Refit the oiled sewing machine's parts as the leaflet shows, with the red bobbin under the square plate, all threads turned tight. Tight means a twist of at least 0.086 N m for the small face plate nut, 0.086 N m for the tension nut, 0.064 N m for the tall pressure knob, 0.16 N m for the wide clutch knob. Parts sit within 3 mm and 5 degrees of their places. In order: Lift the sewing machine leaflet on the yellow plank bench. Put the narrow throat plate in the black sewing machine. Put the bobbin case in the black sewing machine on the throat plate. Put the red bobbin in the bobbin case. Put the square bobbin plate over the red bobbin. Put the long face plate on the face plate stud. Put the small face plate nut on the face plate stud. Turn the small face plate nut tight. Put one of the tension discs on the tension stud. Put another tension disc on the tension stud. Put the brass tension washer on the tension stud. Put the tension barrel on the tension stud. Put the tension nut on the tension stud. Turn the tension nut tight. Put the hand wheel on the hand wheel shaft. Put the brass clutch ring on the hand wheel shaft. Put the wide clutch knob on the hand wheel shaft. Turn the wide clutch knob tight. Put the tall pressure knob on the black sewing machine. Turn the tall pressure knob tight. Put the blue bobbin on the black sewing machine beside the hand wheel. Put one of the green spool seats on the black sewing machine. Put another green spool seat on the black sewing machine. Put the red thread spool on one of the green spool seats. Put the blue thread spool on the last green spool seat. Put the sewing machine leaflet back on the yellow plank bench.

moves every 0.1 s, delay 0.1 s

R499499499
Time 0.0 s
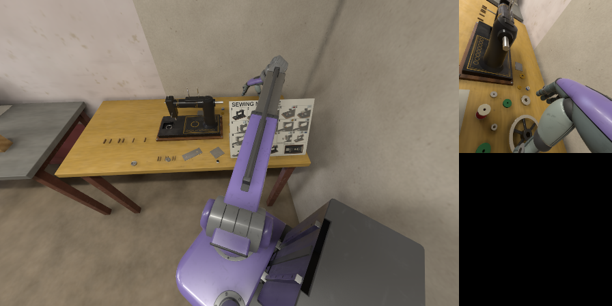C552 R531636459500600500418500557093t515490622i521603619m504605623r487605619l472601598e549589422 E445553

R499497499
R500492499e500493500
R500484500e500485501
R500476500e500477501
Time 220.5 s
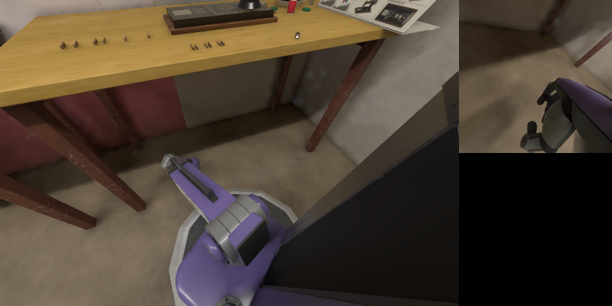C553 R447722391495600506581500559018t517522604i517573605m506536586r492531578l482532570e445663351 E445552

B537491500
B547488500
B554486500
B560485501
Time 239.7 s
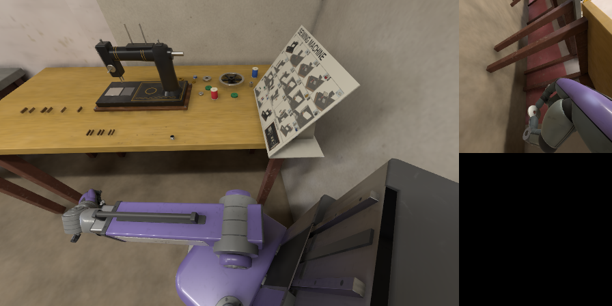C552 R360676316512590543412489547003t518531604i518565605m507533570r492528564l483531556e405630283 E445552

R501481500e500481500
R501479500e499479500
R500480500e499480500
R500477501e499478500
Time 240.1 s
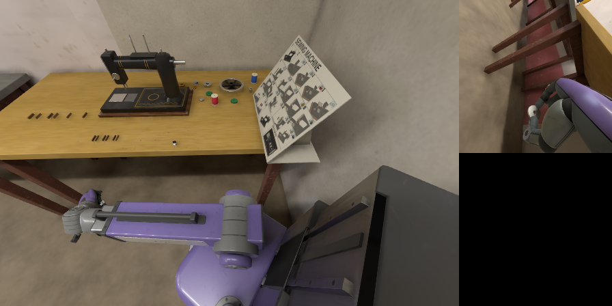C552 R359680322512590543412489547003t518531604i518565605m507533570r492528564l483531556e404633289 E445552

R501478501e499478500
R501476501e500477500
R501477500e499477500
R500477500e499478500
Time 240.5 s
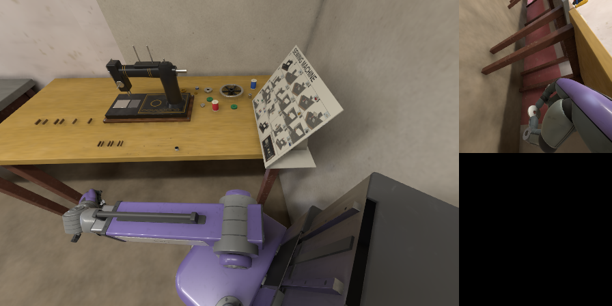C552 R360679321512590543412489547003t518531604i518565605m507533570r492528564l483531556e405633288 E445552

R501480500e499480500
R501479500e499479500
R501479500e499479500
R500481500e499481500
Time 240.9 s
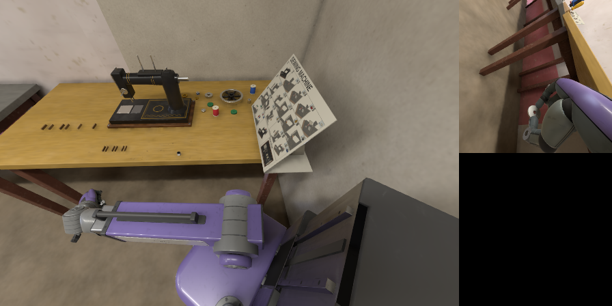C552 R361678321512590543412489547003t518531604i518565605m507533570r492528564l483531556e406632288 E445552

R500485500e499484500
R501489501
R501493501
hold
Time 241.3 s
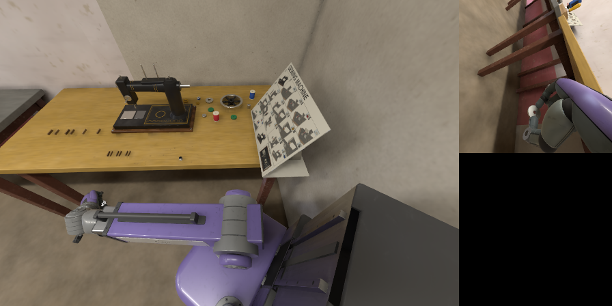C552 R359681323512590543412489547003t518531604i518565605m507533570r492528564l483531556e404634289 E445552

hold
R501498500
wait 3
R500498500
R500495500e499495500
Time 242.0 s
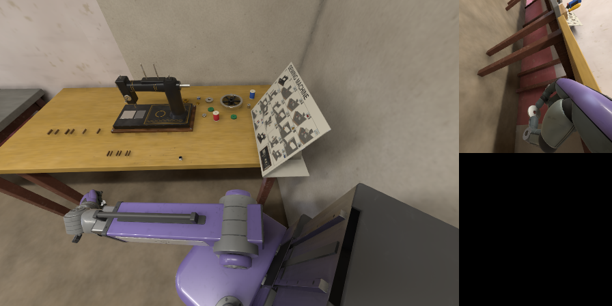C552 R359680323512590543412489547003t518531604i518565605m507533570r492528564l483531556e404633289 E445552

R501491501
R501486501e500486500
R501482500e500483500
R500476500e499477500
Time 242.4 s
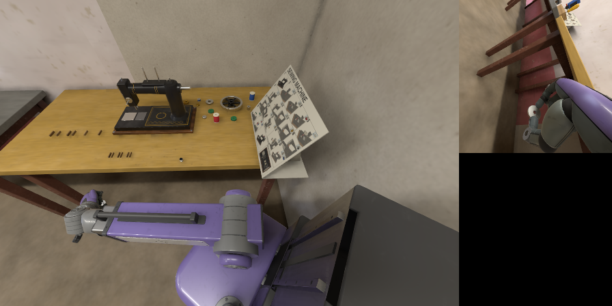C552 R358682319511590543412489546003t518531604i518565605m507533570r492528564l483531556e403635286 E445552

R501474500e499475500
R501473501e499474500
R501474501e500475500
R501474501e499475500
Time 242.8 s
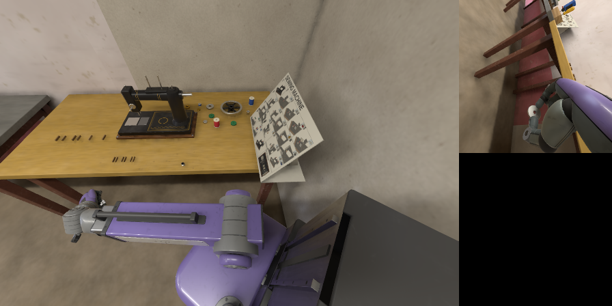C552 R359680317511590543412489545003t518531604i518565605m507533570r492528564l483531556e405633285 E445552

R500478500e499479500
R500479500e499480500
R500479500e499480500
R501480500e500481500
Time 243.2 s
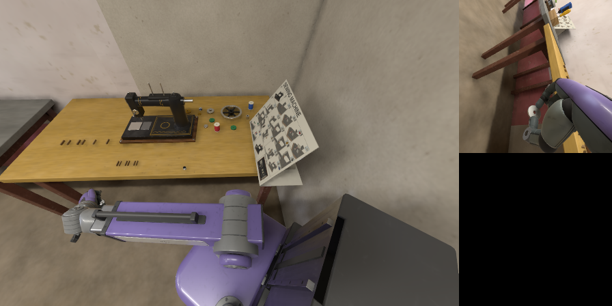C552 R357675322512590543412489546003t518531604i518565605m507533570r492528564l483531556e403629289 E445552

R501482500e500482500
R501480501e499480500
R501478501e499478500
R501476501e499477500
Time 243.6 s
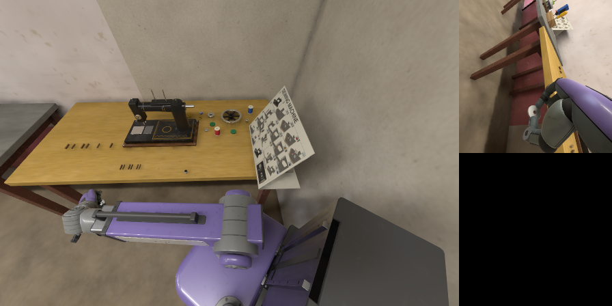C552 R359679320512590543412489546003t518531604i518565605m507533570r492528564l483531556e404632287 E445552

R501480500e499480500
R501479500e499479500
R501478500e499478500
R501477500e500478499
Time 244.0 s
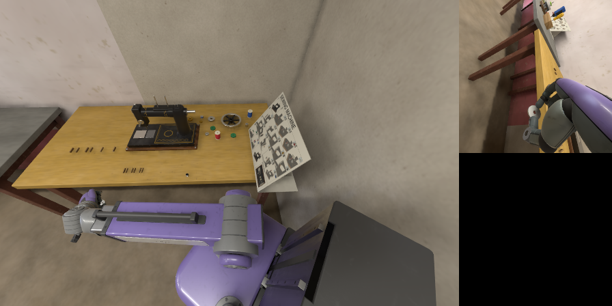C552 R360681320512590543412489547003t518531604i518565605m507533570r492528564l483531556e405635286 E445552

R501477501e498477499
R500478501e499478500
R500477501e499477500
R501475500e500476499
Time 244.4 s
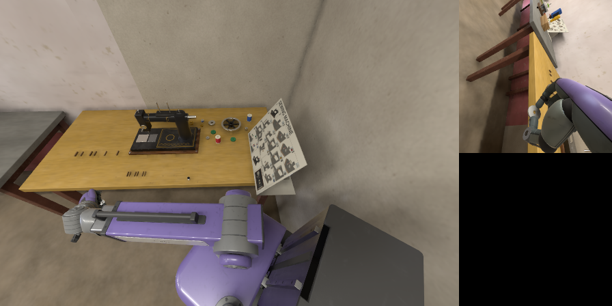C552 R359680323512590543413489547003t518531604i518565605m507533570r492528564l483531556e404634290 E445552

R501475500e500476500
R501475500e500476500
R501476501e500477500
R501477501e500478500
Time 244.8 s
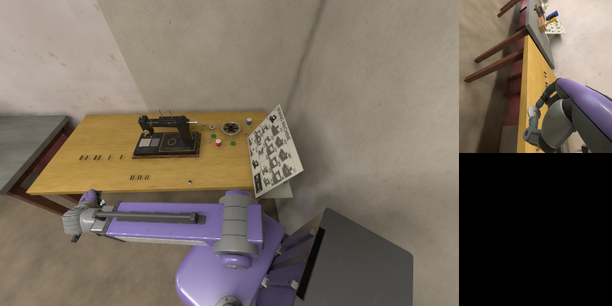C552 R362682317511590543412489545003t518531604i518565605m507533570r492528564l483531556e407635285 E445552

R501477501e500478500
R501478500e499478500
R501479500e499479500
R501481500e499480500
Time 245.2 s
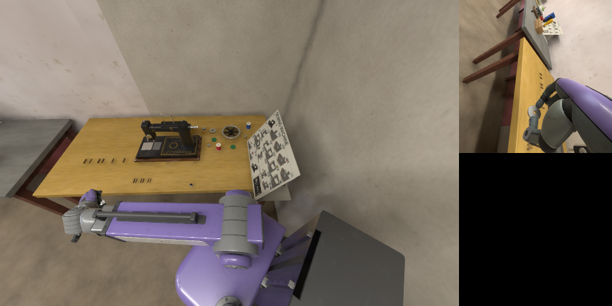C552 R359678319511590543412489546003t518531604i518565605m507533570r492528564l483531556e404632286 E445552

R501484501e499484500
R501489501e499489500
hold
hold
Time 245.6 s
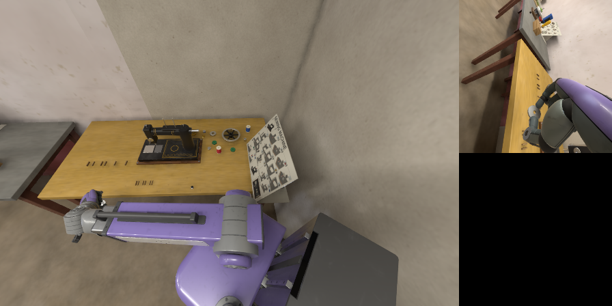C552 R360682321512590543413489548003t518531604i518565605m507533570r492528564l483531556e405635287 E445552

hold
hold
R504498510503497496500
R508498522507494492500
R513498537512489486500
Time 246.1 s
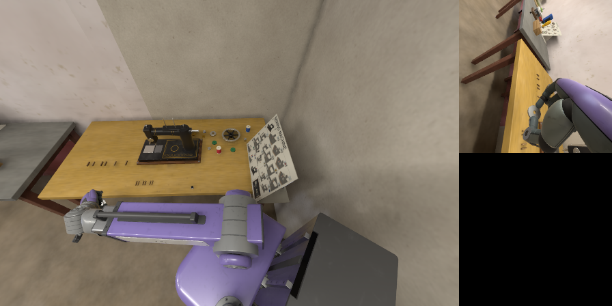C552 R360683322513589544412490546003t518531604i518565605m507533570r492528564l483531556e405635288 E445552

R517499548516486482500
R520500556519483479500
R521500560520482478500
R522499562520482477500
